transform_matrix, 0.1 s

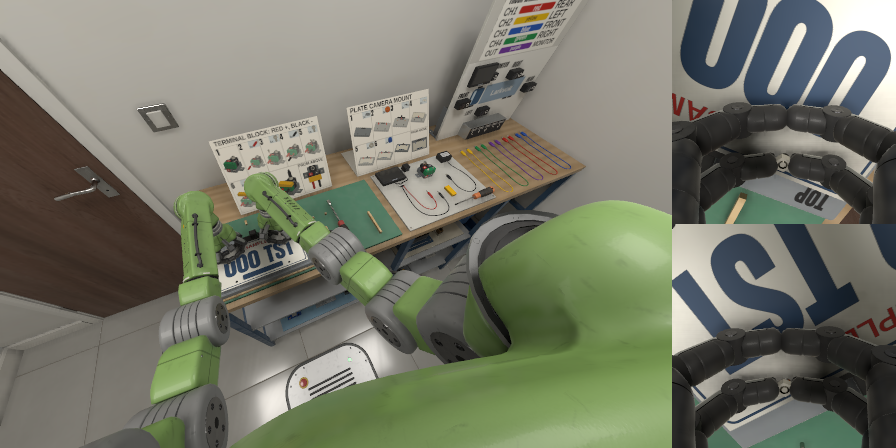R 569 1 54, -8 4 -100, 50 87 0, 0, tips 19 -8 130, 18 5 130, -18 11 130, -18 -11 130. L 568 162 54, -8 -4 -100, -42 91 0, 0, tips 18 8 130, 18 -5 130, -18 -11 130, -18 11 130. Base. Camera 100 -28 765, 52 -22 -82, -39 -92 0
right matrix: -0.863 0.500 -0.079 0.569 0.498 0.866 0.041 0.001 0.089 -0.003 -0.996 0.054; gripper: 0.000; thumb: 0.019 -0.008 0.130; index: 0.018 0.005 0.130; middle: -0.018 0.011 0.130; ring: -0.018 -0.011 0.130
left matrix: -0.903 -0.422 -0.077 0.568 -0.420 0.907 -0.036 0.162 0.085 0.000 -0.996 0.054; gripper: 0.000; thumb: 0.018 0.008 0.130; index: 0.018 -0.005 0.130; middle: -0.018 -0.011 0.130; ring: -0.018 0.011 0.130
base: 0.000 0.000 0.000

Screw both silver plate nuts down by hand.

right matrix: -0.506 0.861 -0.049 0.576 0.858 0.508 0.074 0.007 0.089 -0.005 -0.996 0.053; thumb: 0.019 -0.007 0.129; index: 0.018 0.002 0.129; middle: -0.018 0.007 0.129; ring: -0.018 -0.009 0.129
left matrix: -0.993 0.079 -0.086 0.567 0.079 0.997 0.006 0.171 0.086 -0.001 -0.996 0.053; thumb: 0.018 0.006 0.129; index: 0.018 -0.003 0.129; middle: -0.018 -0.008 0.129; ring: -0.018 0.008 0.129
